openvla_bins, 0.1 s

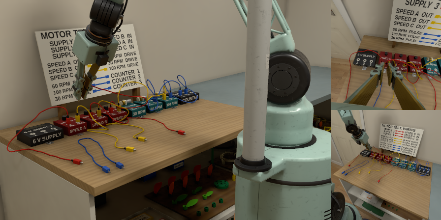R -301 -64 1433, -36 71 60, 72 -20 67, 12. Camera 489, -2 -96 -27

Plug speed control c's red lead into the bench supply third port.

117 133 123 129 127 130 0
